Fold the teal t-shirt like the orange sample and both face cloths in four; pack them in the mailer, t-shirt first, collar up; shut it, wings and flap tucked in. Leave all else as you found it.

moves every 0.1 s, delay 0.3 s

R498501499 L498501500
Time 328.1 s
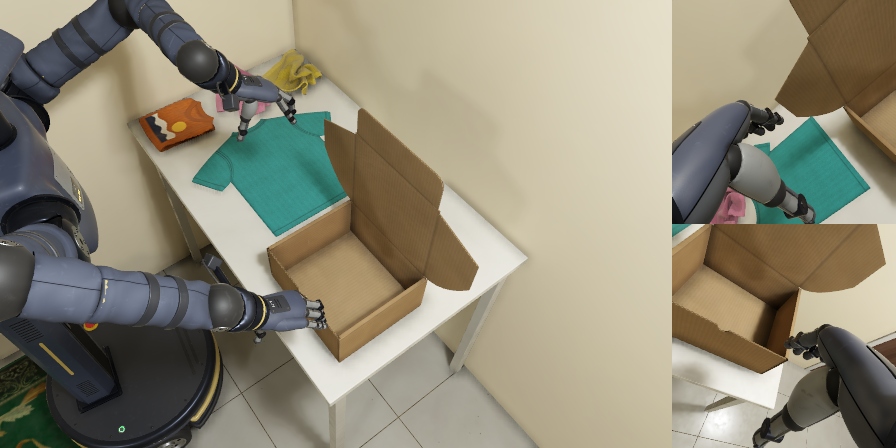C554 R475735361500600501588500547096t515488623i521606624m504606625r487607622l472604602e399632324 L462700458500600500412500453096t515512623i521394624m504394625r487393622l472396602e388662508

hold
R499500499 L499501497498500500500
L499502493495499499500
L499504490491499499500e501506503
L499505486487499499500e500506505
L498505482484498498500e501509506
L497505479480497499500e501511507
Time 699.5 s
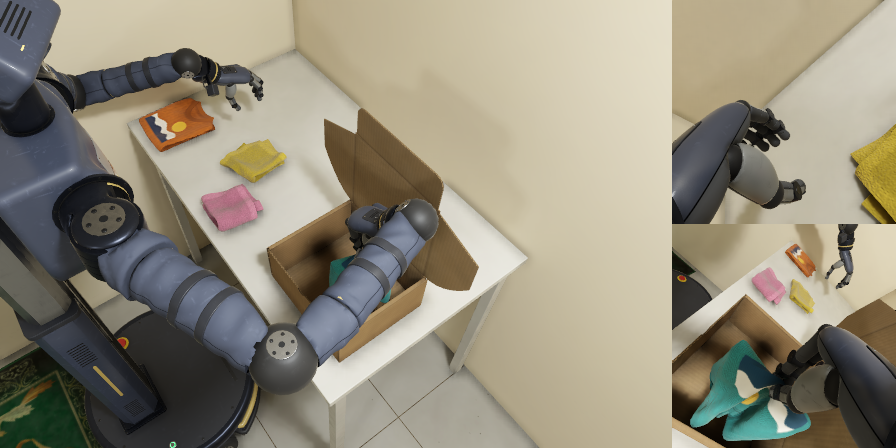C554 R513726397503600502434500575000t515536625i521551626m504551626r488547622l472550609e481674320 L436758543515598510415517450050t515486625i521421625m504421625r487420622l472418609e330728516

R508501488
R507501490
R506501492
R503502496
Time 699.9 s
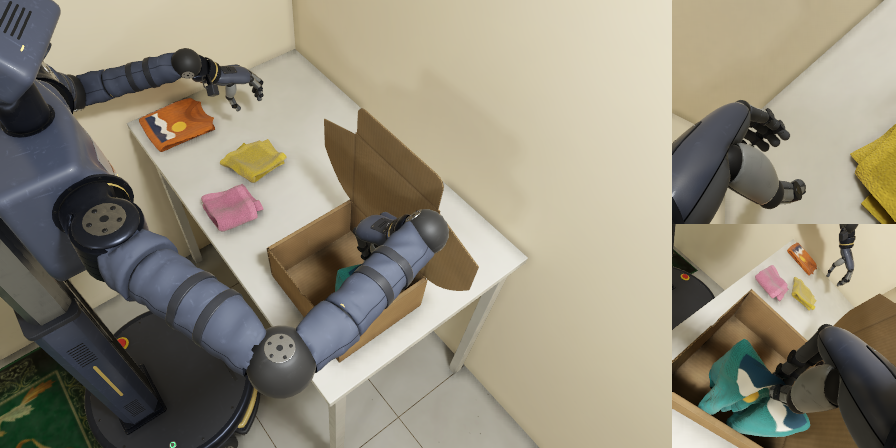C554 R517726392503600502434500575000t515536625i521551626m504551626r488547622l472550609e480674319 L436758543515598510415517450050t515486625i521421625m504421625r487420622l472418609e330728516

R500504499
R498508502
R497511504
R496513505
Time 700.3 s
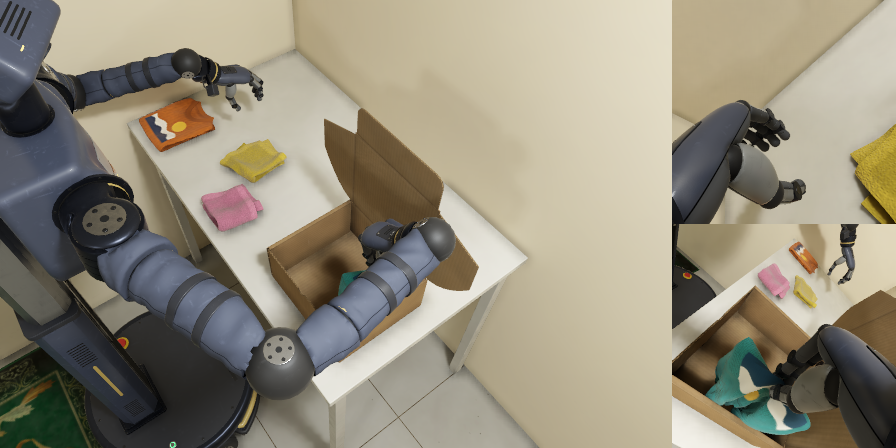C554 R519727389503600502434500575000t515536625i521551626m504551626r488547622l472550609e480674318 L436758543515598510415517450050t515486625i521421625m504421625r487420622l472418609e330728516

R496513506
R496512506
R495511506
R495511506
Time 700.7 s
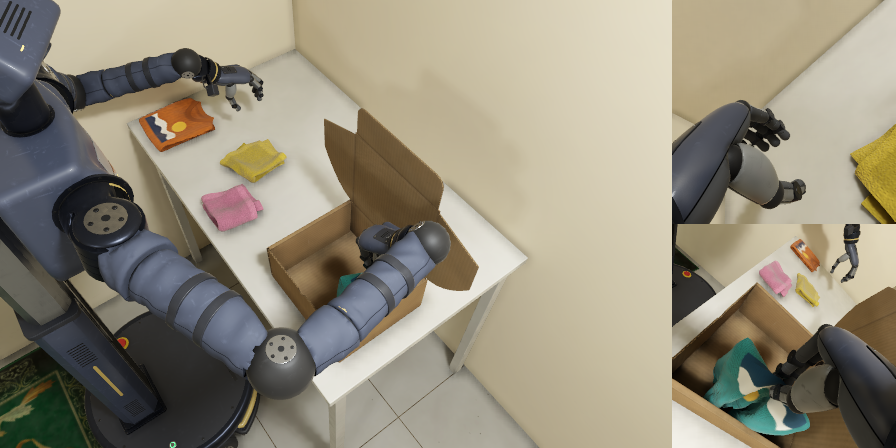C554 R517731390503600502434500575000t515536625i521551626m504551626r488547622l472550609e480675319 L436758543515598510415517450050t515486625i521421625m504421625r487420622l472418609e330728516

R495511506
R496511506
R496511505
R497512504
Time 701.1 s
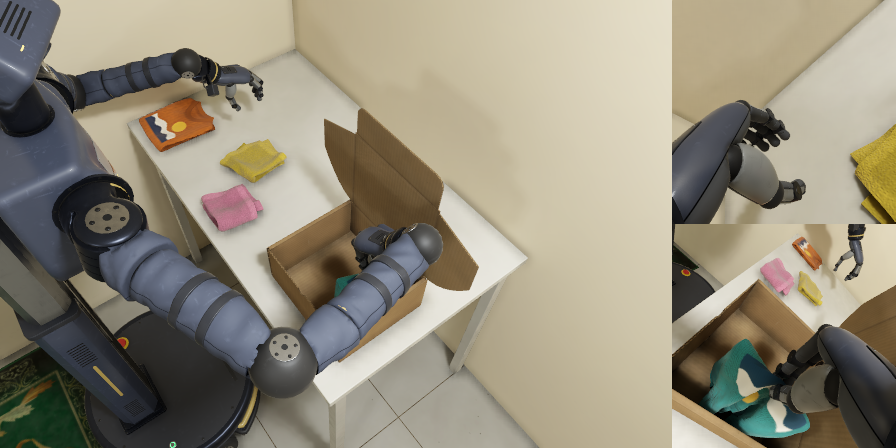C554 R515737393503600502434500575000t515536625i521551626m504551626r488547622l472550609e481677319 L436758543515598510415517450050t515486625i521421625m504421625r487420622l472418609e330728516

R497512503
R498513503499500499500
R498513503e502500503
R498513503499500499500e502498503
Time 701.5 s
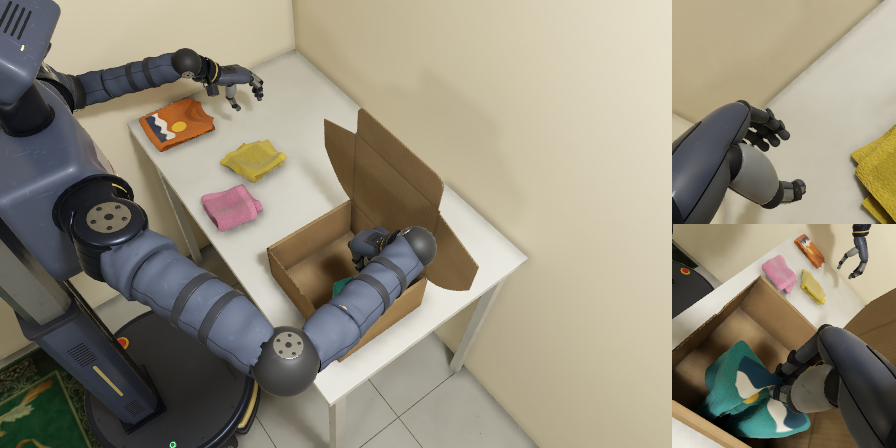C554 R514742395503600502434500575000t515536625i521551626m504551626r488547622l472550609e481678320 L436758543515598510415517450050t515486625i521421625m504421625r487420622l472418609e330728516

R498512503499500499500e501501502
R498512503499499498500
R497512503498500498500
R496511505
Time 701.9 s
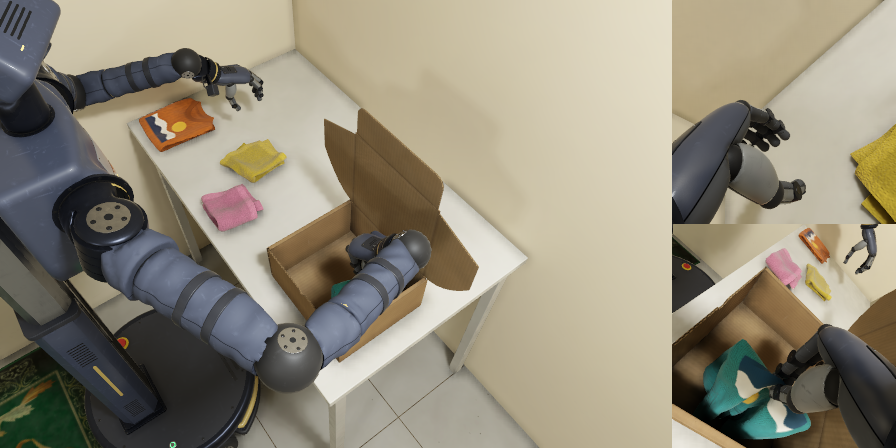C554 R513747396504600501434502575000t515536626i521551626m504551626r488547622l472550609e482678322 L436758543515598510415517450050t515486625i521421625m504421625r487420622l472418609e330728516

R495511506499500499500
R495511507499500498500
R495510507498500498500
R495510507
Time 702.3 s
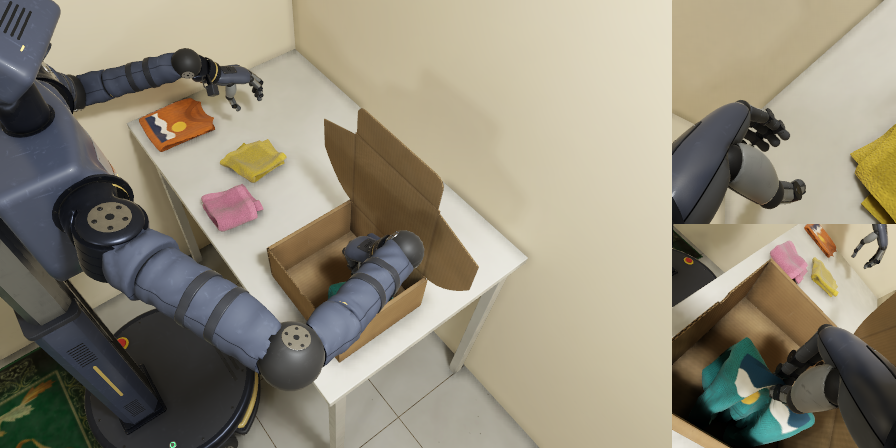C554 R512753398506600499434505575000t515536626i521551626m504551626r488547622l472550609e483680323 L436758543515598510415517450050t515486625i521421625m504421625r487420622l472418609e330728516

R495509507499500499500
R495509507498500499500
R495509507
R495509507499500499500
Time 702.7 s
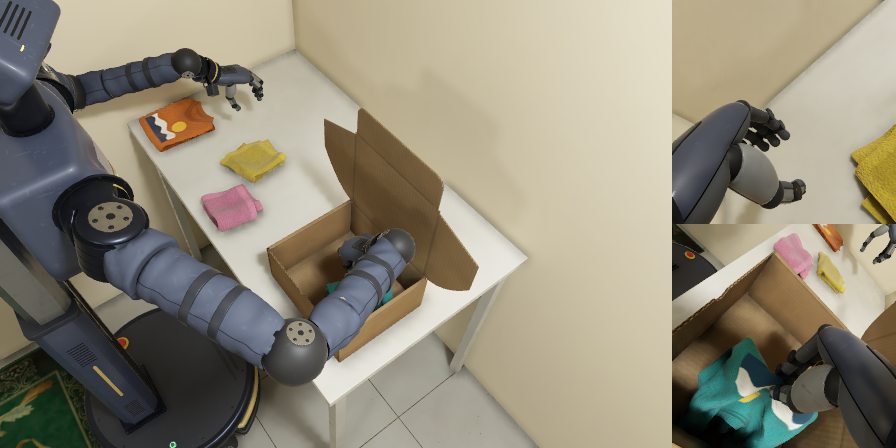C554 R510757401508600497434508574000t515536626i521551626m504551626r488547622l472550609e484681325 L436758543515598510415517450050t515486625i521421625m504421625r487420622l472418609e330728516

R495509507499500498500
R494508506
R495508506499500499500
R496508506498500499500
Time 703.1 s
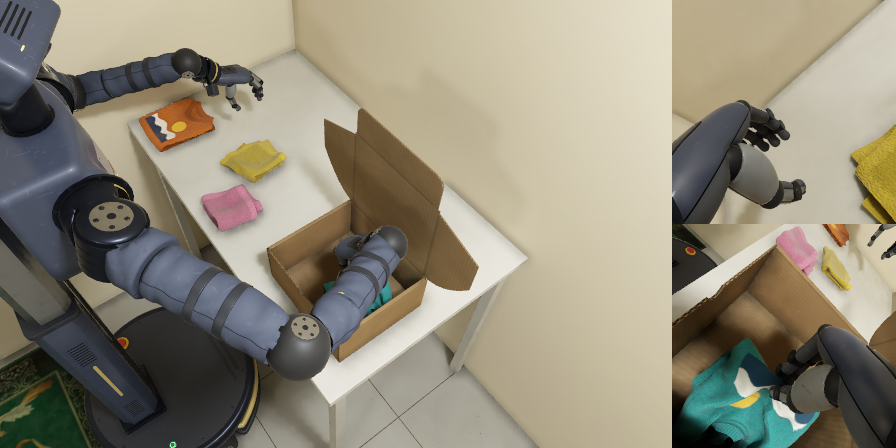C554 R508762404510599494434511574000t515536626i521551626m504551626r488547622l472550609e485683328 L436758543515598510415517450050t515486625i521421625m504421625r487420622l472418609e330728516

R496508506
R496508506499500499500
R496508505499500498500
R496508505499500498500
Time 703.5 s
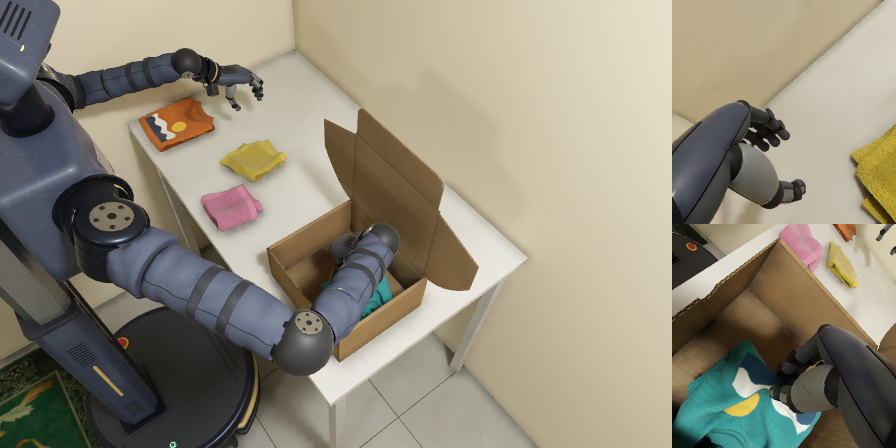C554 R506765407512599492434514574000t515536626i521551626m504551626r488547622l472550609e486684330 L436758543515598510415517450050t515486625i521421625m504421625r487420622l472418609e330728516

R496508505499500499500
R497508504499500499500
R497508504499500499500e503500507
R497508504499500499500
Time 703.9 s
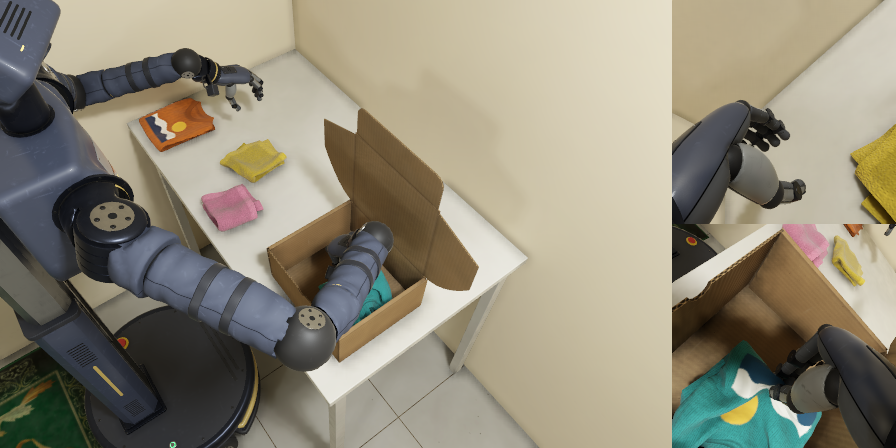C554 R504769409514599491434516574000t515536626i521551626m504551626r488547622l472550609e487686332 L436758543515598510415517450050t515486625i521421625m504421625r487420622l472418609e330728516

R497507504499500499500
R497507503499500499500
R498506503499500499500
R498506502
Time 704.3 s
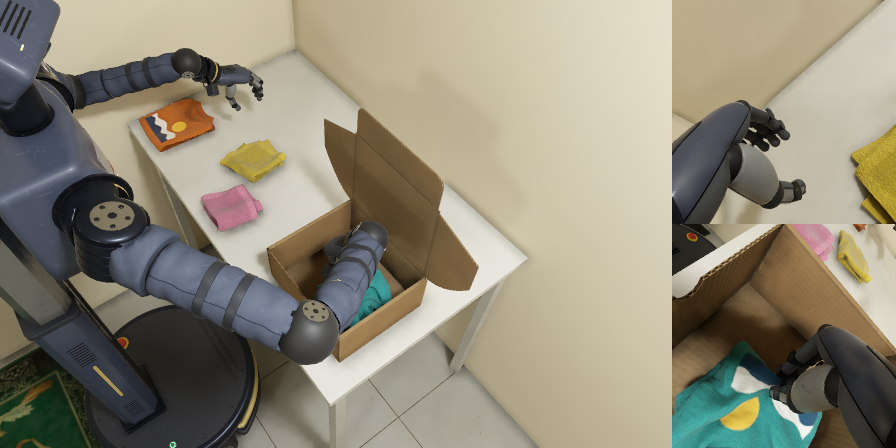C554 R503772411515598489435518573000t515536626i521551626m504551626r488547622l472550609e488686335 L436758543515598510415517450050t515486625i521421625m504421625r487420622l472418609e330728516

R498506502
R498506502
R499505502499500499500
R499503501
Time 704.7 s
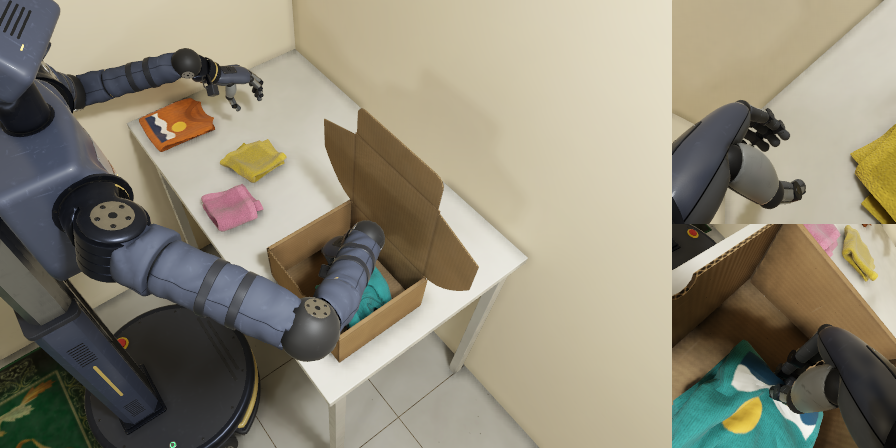C554 R502775412516598488435520573000t515536626i521551626m504551626r488547622l472550609e489687337 L436758543515598510415517450050t515486625i521421625m504421625r487420622l472418609e330728516

hold
hold
hold
R500499501t502522491i499488495m500495497r499502500l500501501
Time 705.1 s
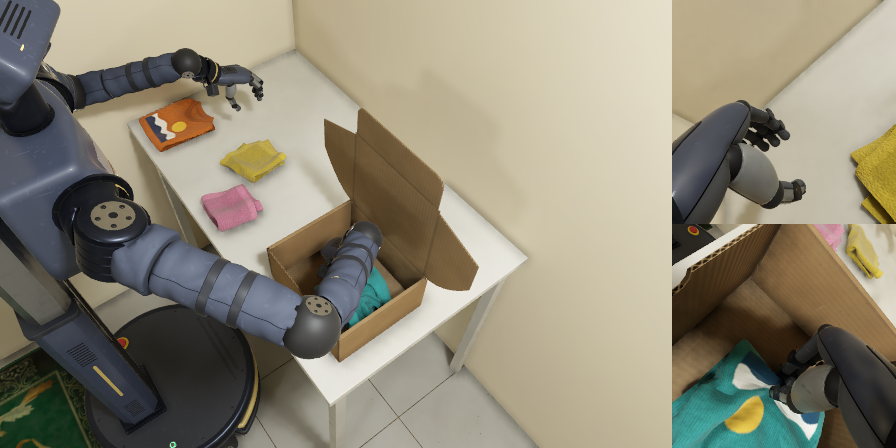C554 R501777413517598487435521573000t515536626i521551626m504551626r488547622l472550609e489688338 L436758543515598510415517450050t515486625i521421625m504421625r487420622l472418609e330728516

R499499502t501509496i500501499m500504499r499511501l498508501
Rt500493499i500513500m500515500r500517501l499517501
R499499501t500487500i499517500m500513500r500517500l500520500
R499499501t500484500i499517499m500514500r501510499l502514499
R499499502t500491500i500509500m500507500r500508499l501507499
R499499502t500497500i500503500l501502500
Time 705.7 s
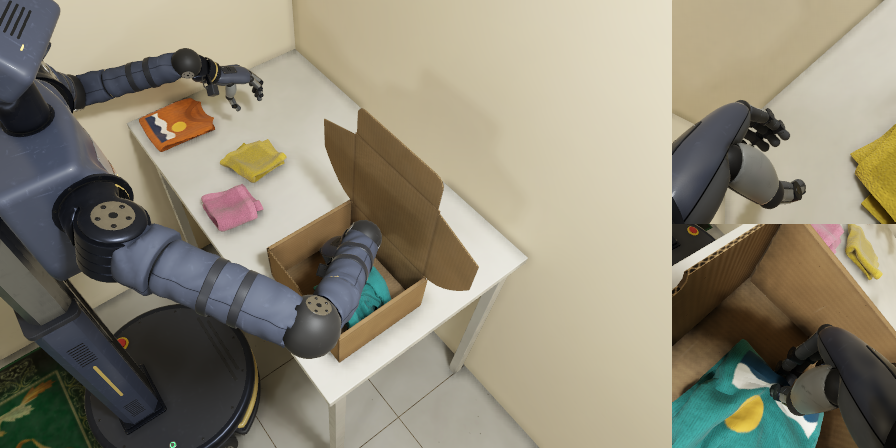C554 R501777413517598487435521573003t515538624i522555626m504556625r487556622l471557610e489688338 L436758543515598510415517450050t515486625i521421625m504421625r487420622l472418609e330728516

R499499502t500501500l500501500
R499499501t500501500i500499500
R499497501
R499492500501500501500
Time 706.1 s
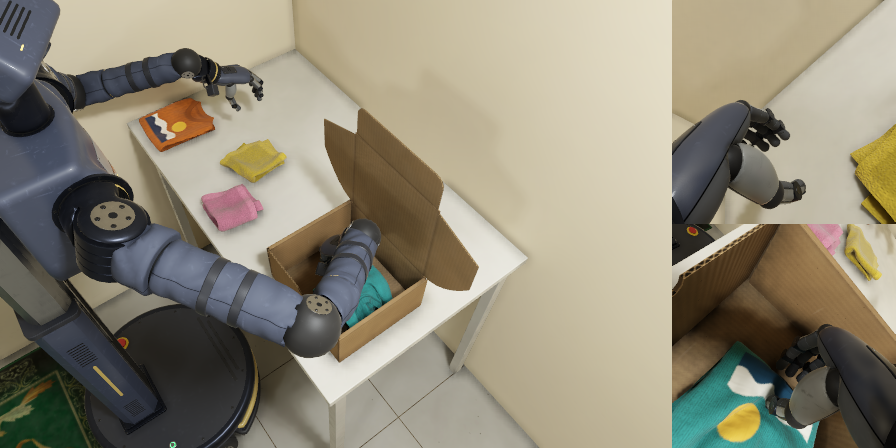C554 R501777414517598487435521573031t515523624i521570625m504569625r488568621l472571609e489688338 L436758543515598510415517450050t515486625i521421625m504421625r487420622l472418609e330728516

R500485500
R501480498501500501500
R501476497501500501500
R502474497501500501500
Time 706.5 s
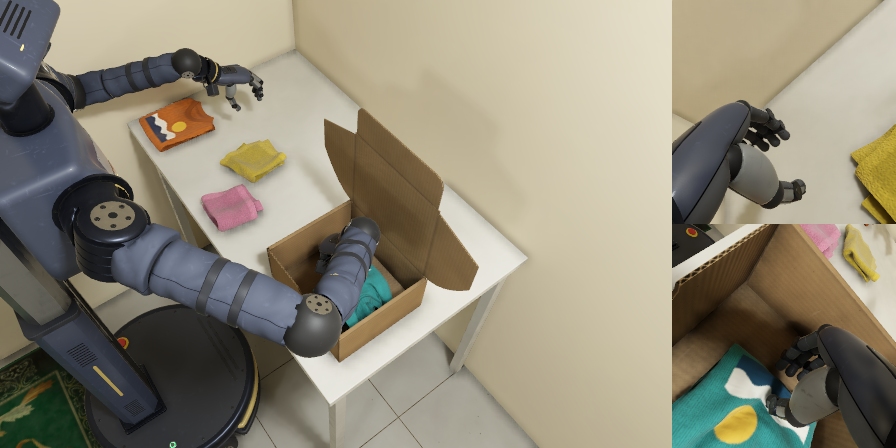C554 R500775414516598487435520573030t515524624i521569626m504570625r487570621l472572609e489688338 L436758543515598510415517450050t515486625i521421625m504421625r487420622l472418609e330728516

R503473496501501502500
R505472495501502502500e498486491
R506472493500502502500
R507473492500502502500
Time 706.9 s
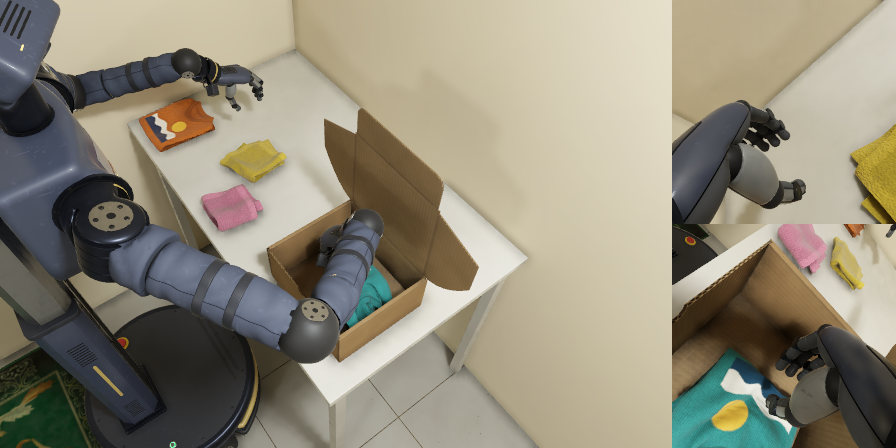C554 R501765413515598489435518573030t515524624i521569626m504570625r487570621l472572609e488684334 L436758543515598510415517450050t515486625i521421625m504421625r487420622l472418609e330728516

R508475490500503502500
R509476490500503502500
R509479489500502502500
R508481491500502501500
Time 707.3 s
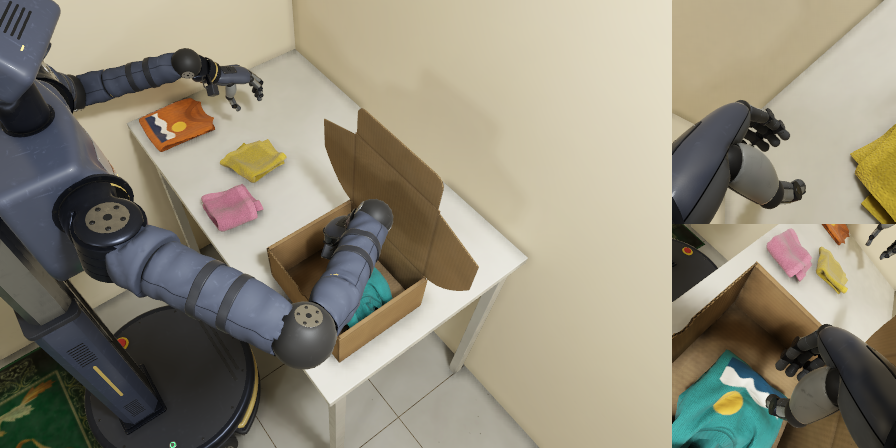C554 R503753411512599489436516575030t515524624i521569626m504570625r487570621l472572609e487679330 L436758543515598509415517450050t515486625i521421625m504421625r487420622l472418609e330728516

R507485492
R504492495500501501500
hold
R500500500
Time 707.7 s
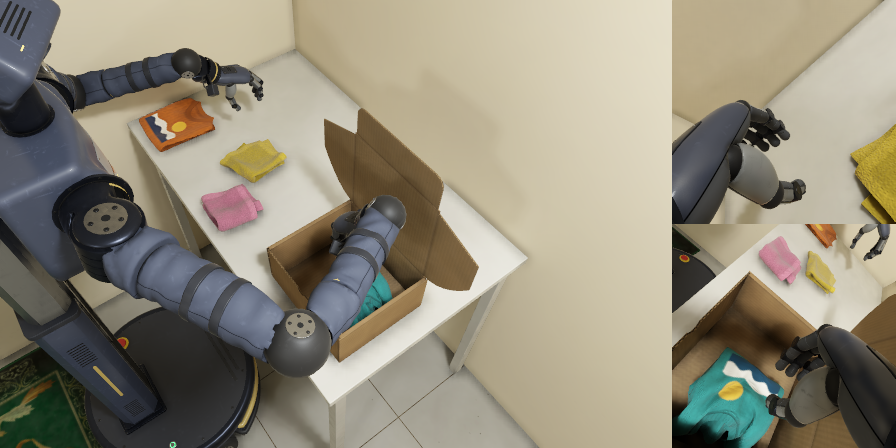C554 R507744406509599489439514578030t515524624i521569626m504570625r487570621l472572609e485677326 L436758543515598510415517450050t515486625i521421625m504421625r487420622l472418609e330728516

hold
L500500499t500497500i500503500m500503500r500503500l500503500
L501500492500498500500t500495499i500502500m500501500
L503501483499496500500t500497500i500502500m500502500
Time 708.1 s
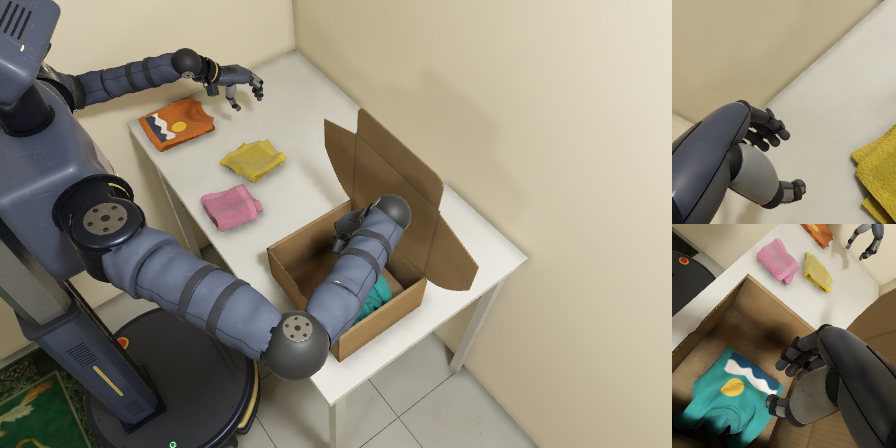C554 R508741405508599489439513578030t515524624i521569626m504570625r487570621l472572609e485676325 L436758543515598510415517450050t515486625i521421625m504421625r487420622l472418609e330728516

L504503476499496501500t500496500i500502500
L504504473499495501500t500501500i500500501m501500500
L503505470499494501500t500501500i500501500m500501500
L503506468500494501500
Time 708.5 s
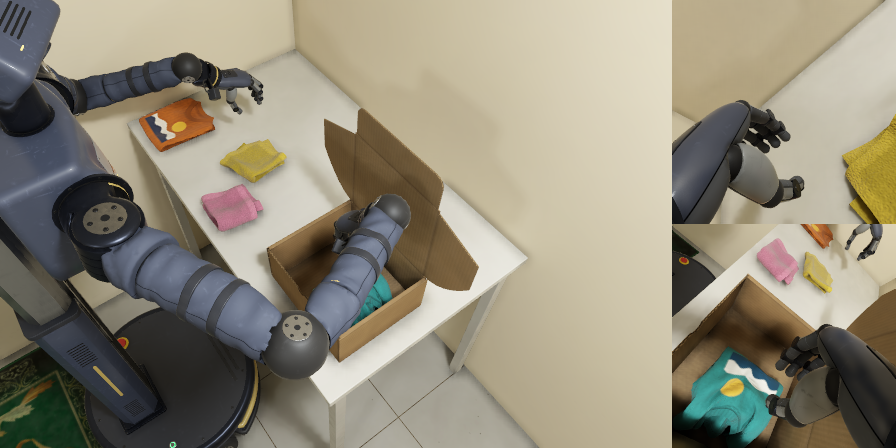C554 R508741405508599489439514578030t515524624i521569626m504570625r487570621l472572609e485676325 L437758540515598509417517447045t515482624i521423625m504422625r487423622l472421609e331730514

L502507467500493501500
L501508466499493501500
L500510464499493502500
L499511463499494502500
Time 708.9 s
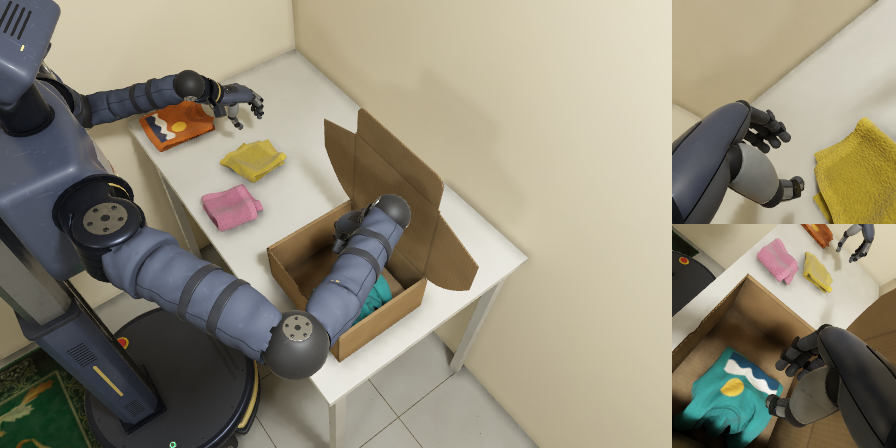C554 R508741405508599489439514578030t515524624i521569626m504570625r487570621l472572609e485676325 L438760527512599510421516441044t515483624i521424625m504424625r487423622l472421609e335737508

L497513463498494502500
L495516465498494502500
L496518473498495502500
L498520483498496502500
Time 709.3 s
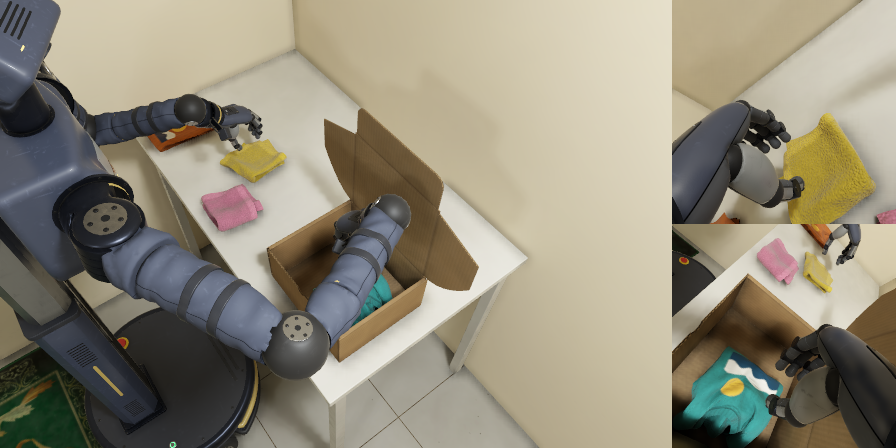C554 R508741405508599489439514578030t515524624i521569626m504570625r487570621l472572609e485676325 L438765509509599509428513432044t515483624i521424625m504424625r487423622l472421609e339744498

L500523492
L500525497e494500496
L500525499e493499499
L499522500
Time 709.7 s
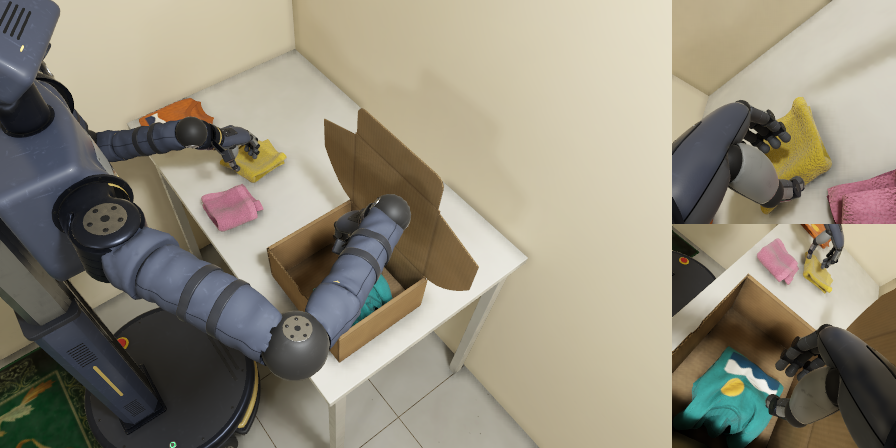C554 R508741405508599489439514578030t515524624i521569626m504570625r487570621l472572609e485676325 L437773499506600507433509426044t515483624i521424625m504424625r487423622l472421609e340749489

L499513500
Li500499500
hold
hold
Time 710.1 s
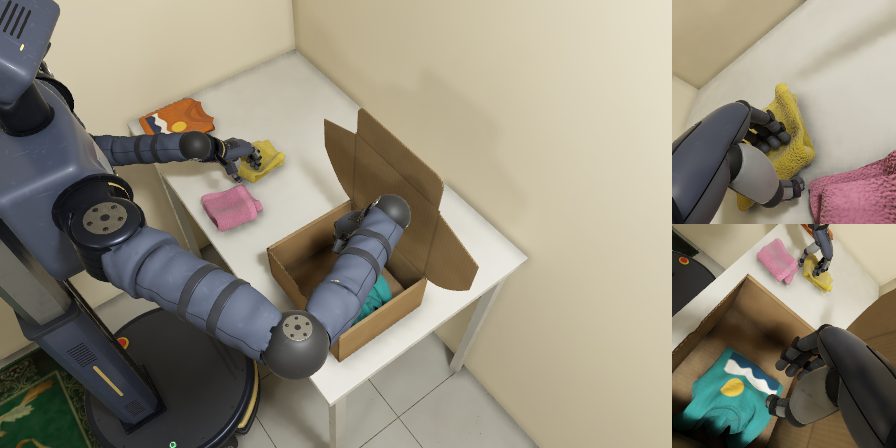C554 R508741405508599489439514578030t515524624i521569626m504570625r487570621l472572609e485676325 L437783499506600507433509426044t515483624i521424625m504424625r487423622l472421609e338749487

L500502501t500495500i500504500m500504500r500505500l500505500
hold
Lt500495500i500504500m500504500r500505500l500505500
Lt500496500i500505500m500504500r500505500l500505500
Lt500496500m500504500r500505500l500505500
Lt500496500i500505500m500504500r500505500l500505500
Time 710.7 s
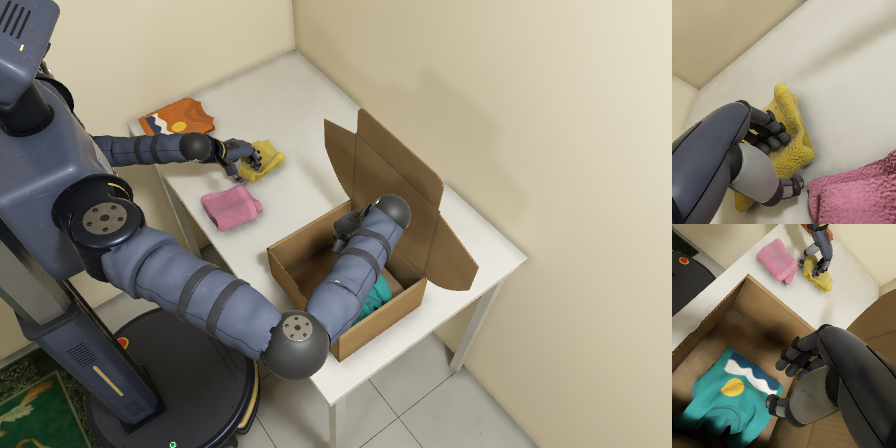C554 R508741405508599489439514578030t515524624i521569626m504570625r487570621l472572609e485676325 L437783499506600507433510426039t515480624i521426625m504426625r487426622l472425609e337749487

Lt500496500i500505500m500504500r500505500l500505500
L500502500t500496500i500505500m500504500r500505500l500505500
Lt500495500i500505500m500504501r500506500l500505500
Lt500495500i500506500m500504501r500506500l500505500
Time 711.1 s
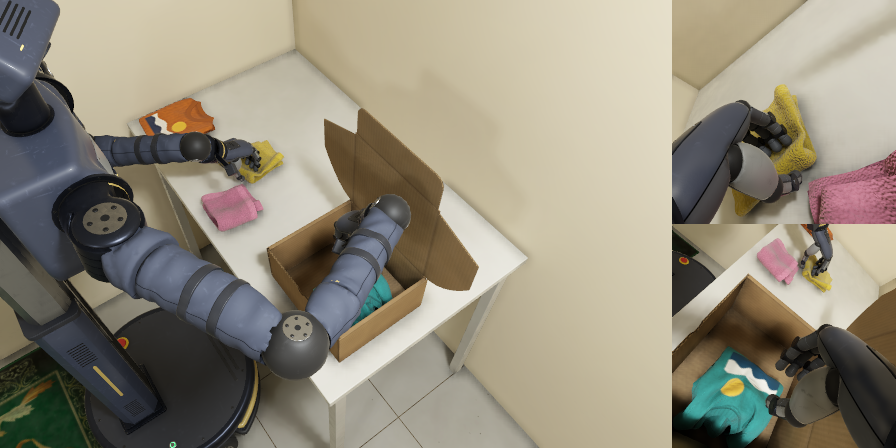C554 R508741405508599489439514578030t515524624i521569626m504570625r487570621l472572609e485676325 L437783499506600507433510426031t515476624i521429625m504429625r487431622l472430609e337749487

Lt500495500i500506500m500505500r500506500l500505500
Lt500495500i500507500m500506500r500506500l500505500
Lt500495500i500508500m500506500r500506499l500505500
Lt500494499i500508499m500506499r500506499l500505500
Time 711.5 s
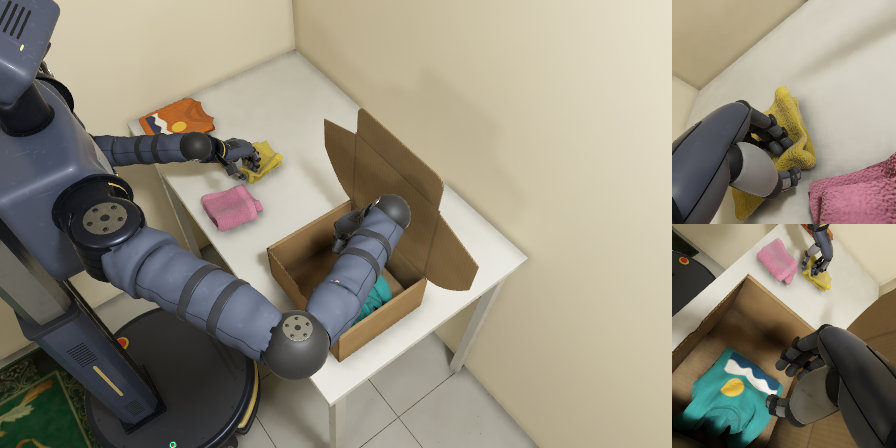C554 R508741405508599489439514578030t515524624i521569626m504570625r487570621l472572609e485676325 L437783499506600508433510426022t515470625i521434626m504434626r487437622l472437609e338749487

Lt500493499i500508499m500507499r500506500l500505500
Lt500493499i500504498m500507499r500505500l500505500
Lt500498500r500505500l501506500
Lt500496499i500506498m500502499r500502499l501502500
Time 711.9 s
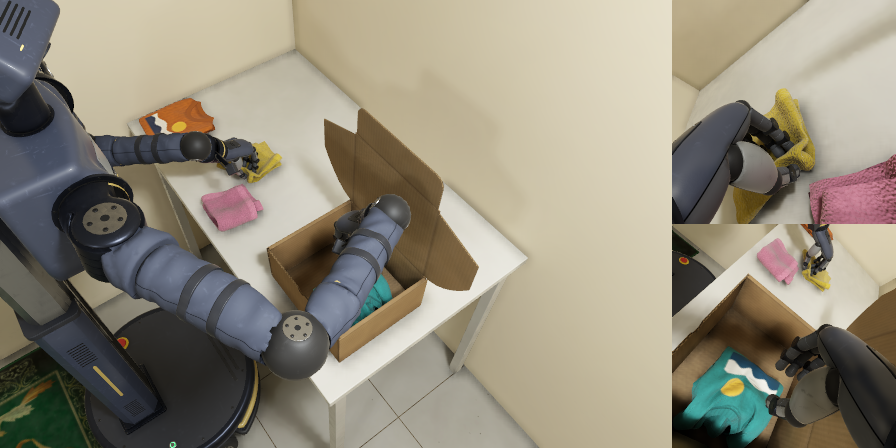C554 R508741405508599489439514578030t515524624i521569626m504570625r487570621l472572609e485676325 L437783499506600508433510426015t515468625i521438627m504438626r487443622l472442609e338749487

Lt501491497i500509498m500502498l501499500
Lt501486496i500510498m500503498l500498500
Lt502486495i499510497
Lt502487496i499510497
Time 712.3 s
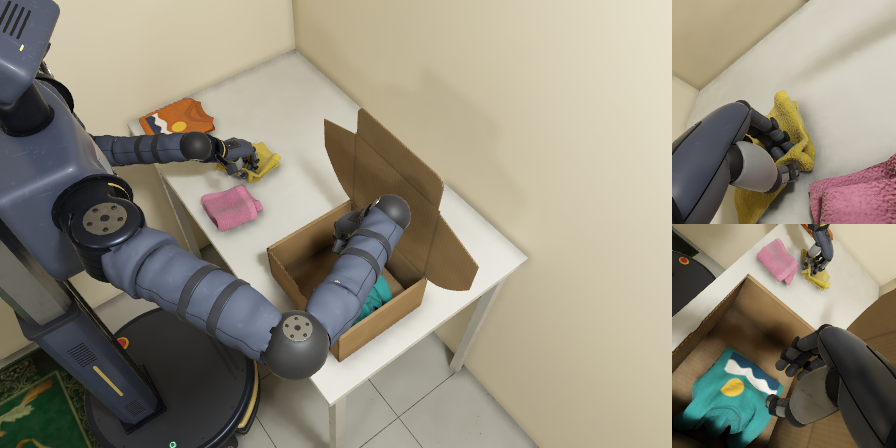C554 R508741405508599489439514578030t515524624i521569626m504570625r487570621l472572609e485676325 L437782499506600507433510426012t515467625i521440626m504442626r487449622l473449609e338749487

L499503500
hold
L500503500
L500503501
hold
L500503501
hold
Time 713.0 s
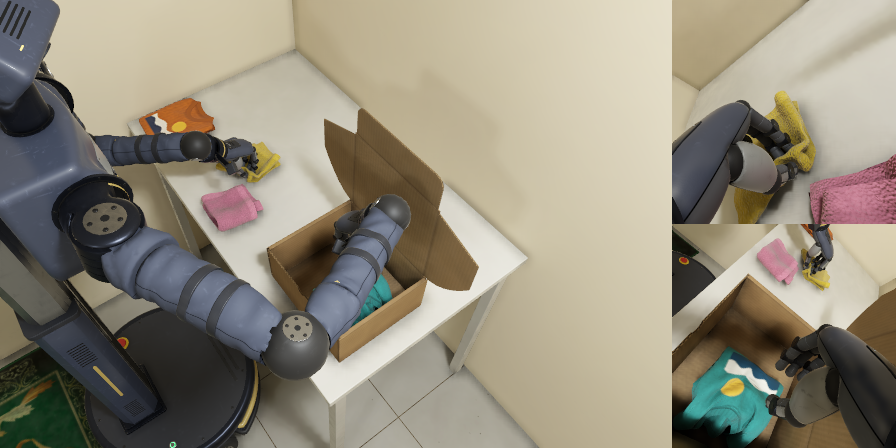C554 R508741405508599489439514578030t515524624i521569626m504570625r487570621l472572609e485676325 L437782499506600507433510426008t514465624i521442626m504442625r487449621l473447609e338749487

L500503501
L501503501
L501503502
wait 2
L501503502
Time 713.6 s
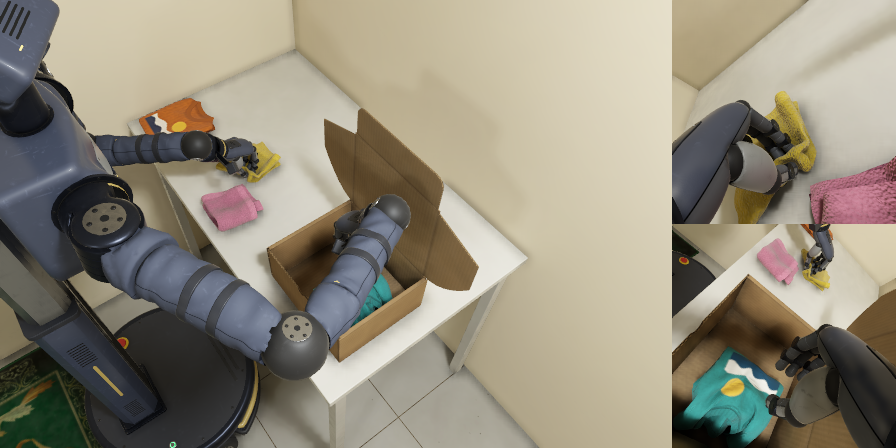C554 R508741405508599489439514578030t515524624i521569626m504570625r487570621l472572609e485676325 L438782499506600507433509426008t514465624i521442626m504442625r487449621l473447609e338749487

hold
hold
hold
hold
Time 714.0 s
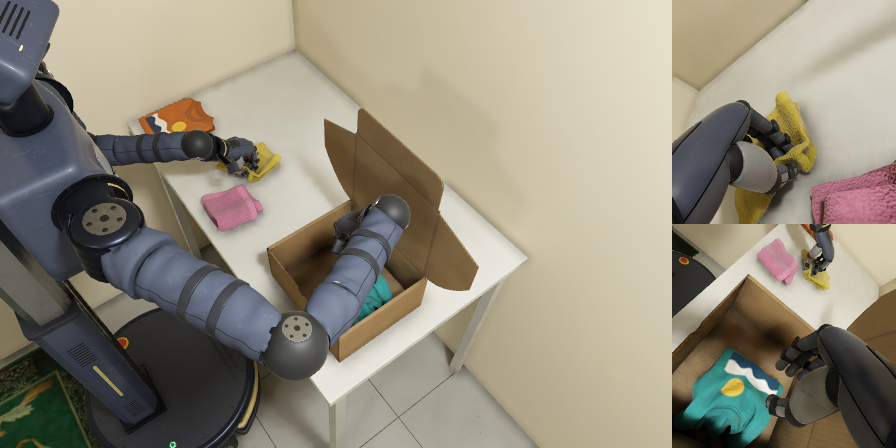C554 R508741405508599489439514578030t515524624i521569626m504570625r487570621l472572609e485676325 L438782500506600507433509426007t514465624i521443626m504442625r487449621l473447609e339749487

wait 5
L500496501
L500489502
L500483503500499500500
L500479503500498500500m501503499
L500477504
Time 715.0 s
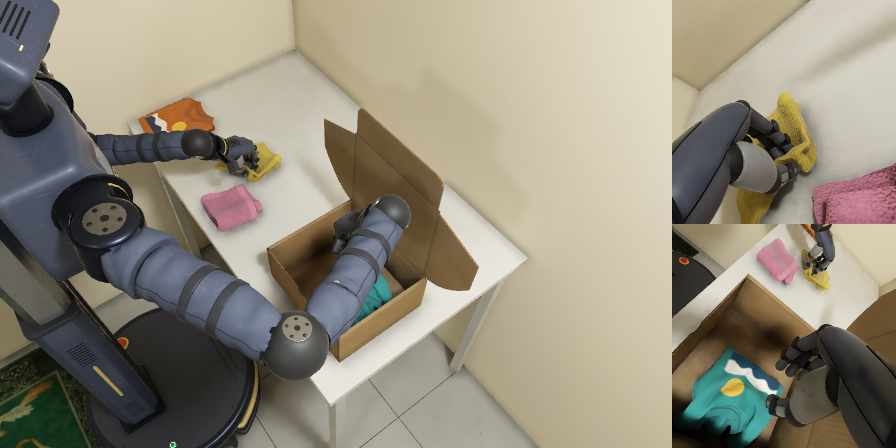C554 R508741405508599489439514578030t515524624i521569626m504570625r487570621l472572609e485676325 L438781500506600507433509426008t514465625i521443626m504442625r487449621l473447609e339749487

L499477505500499500500
L499477507500498500500
L500476508500497500500
L501476511500496500500
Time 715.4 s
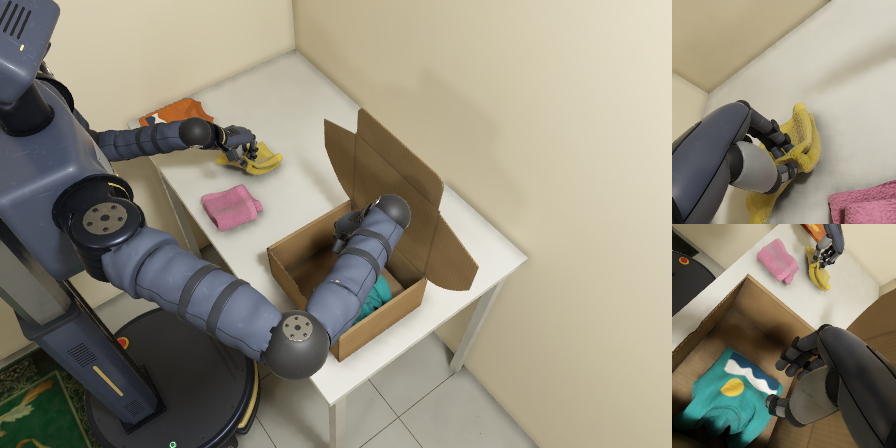C554 R508741405508599489439514578030t515524624i521569626m504570625r487570621l472572609e485676325 L438773501506600507434509425008t514465624i521443626m504442625r487449621l473447609e341748489

L502476514499496501500e515496511
L503476518499496501500
L504475521500495500500
L505476523500495500500
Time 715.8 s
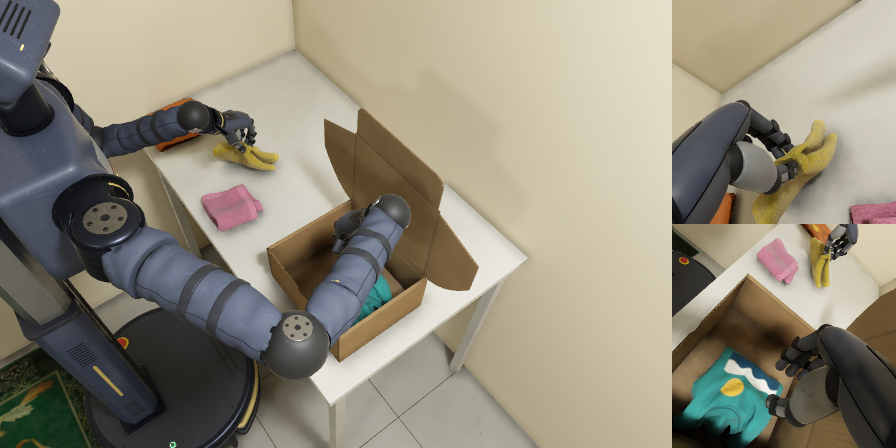C554 R508741405508599489439514578030t515524624i521569626m504570625r487570621l472572609e485676325 L438762506505600507438509422007t514465624i521443626m504442625r487449621l473447609e345748491

L506478525500495501500
L506481527500495501500
L507484527500495500500
L507488526500495500500
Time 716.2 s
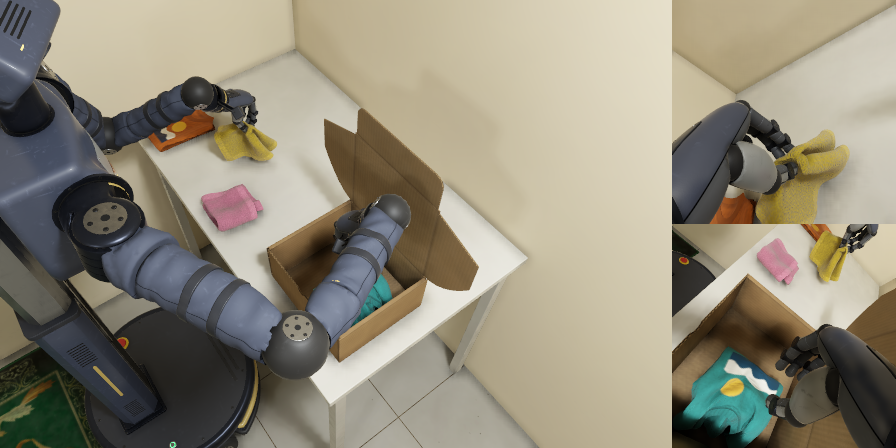C554 R508741405508599489439514578030t515524624i521569626m504570625r487570621l472572609e485676325 L440751515504600507444508418007t513465624i521443626m504442625r487449621l473447609e352745496

L506491525500496500500
L506492524500496500500
L506493525500496500500
L507494524500496500500
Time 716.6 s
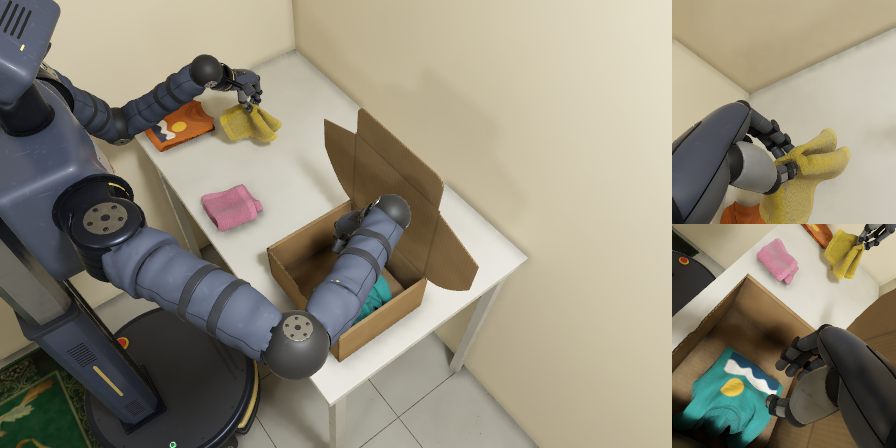C554 R508741405508599489439514578030t515524624i521569626m504570625r487570621l472572609e485676325 L442746525503600507449507414007t513465624i521443626m504442625r487449621l473447609e359742501

L507496523500497499500
L507497521500497499500
L506497520501497500500
L505498518501497500500
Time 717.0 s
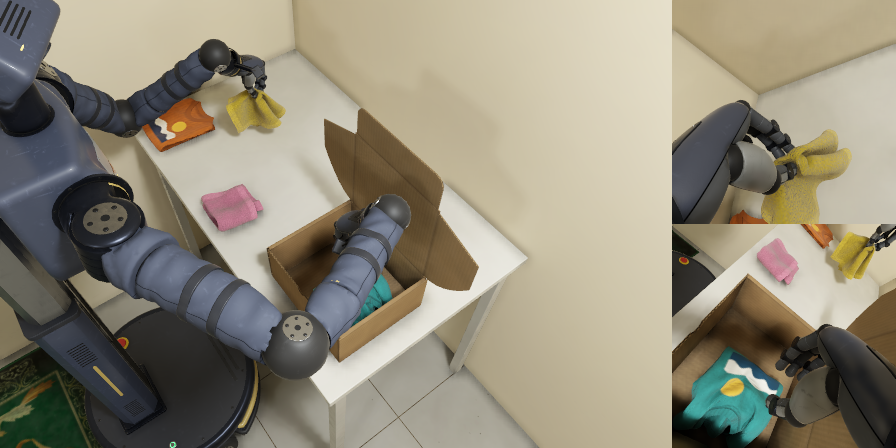C554 R508741405508599489439514578030t515524624i521569626m504570625r487570621l472572609e485676325 L446742537503600506455507411007t513465624i521443626m504442625r487449621l473447609e364738505

L504499516500498500500e504493507
L503500509
L501499503
hold
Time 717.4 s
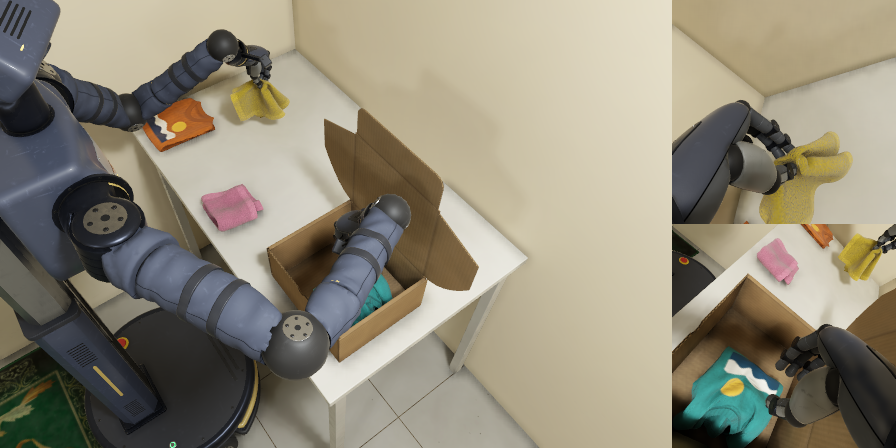C554 R508741405508599489439514578030t515524624i521569626m504570625r487570621l472572609e485676325 L448742546503600507459507409007t512465624i521443626m504442625r487449621l473447609e367736507

hold
hold
hold
hold
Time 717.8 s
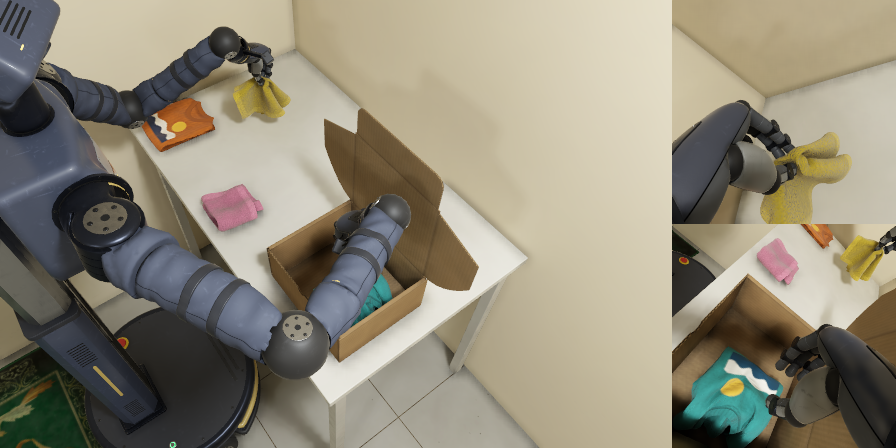C554 R508741405508599489439514578030t515524624i521569626m504570625r487570621l472572609e485676325 L449741547503600507459507409007t512465624i521443626m504442625r487449621l473447609e368734508

hold
hold
hold
hold
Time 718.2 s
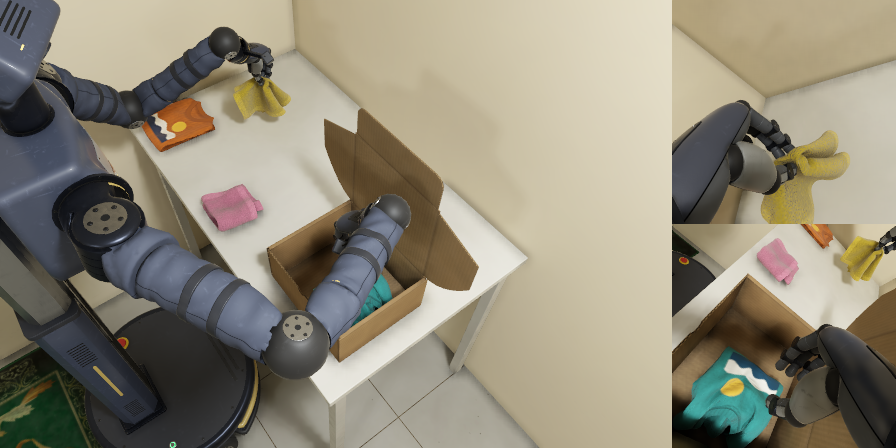C554 R508741405508599489439514578030t515524624i521569626m504570625r487570621l472572609e485676325 L449741547503600507459507409007t512465624i521443626m504442625r487449621l473447609e368734508

hold
hold
hold
hold
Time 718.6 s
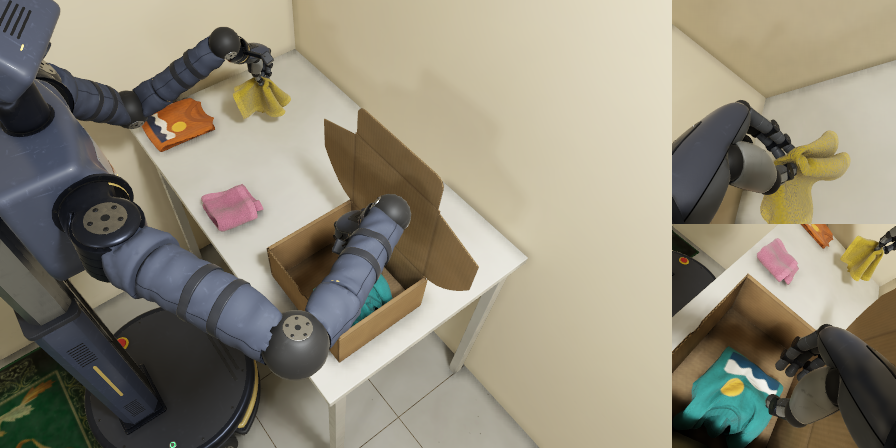C554 R508741405508599489439514578030t515524624i521569626m504570625r487570621l472572609e485676325 L449741547503600507459507409007t512465624i521443626m504442625r487449621l473447609e368734508

L500500501499501498500
L500499501498502495500
L500499502497504493500
L500499502496505492500
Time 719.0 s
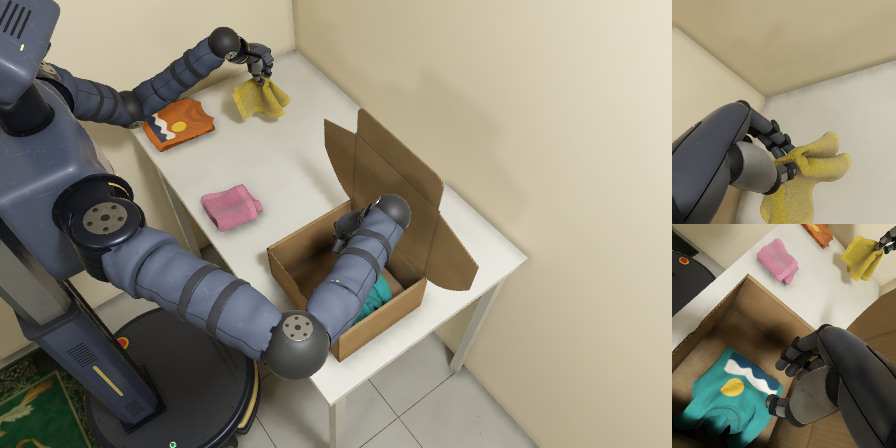C554 R508741405508599489439514578030t515524624i521569626m504570625r487570621l472572609e485676325 L449741547503600507458507409007t512465624i521443626m504442625r487449621l473447609e368734508

L500499502495505491500
L501498503495505491500
L501498503496505491500
L501499503496506490500
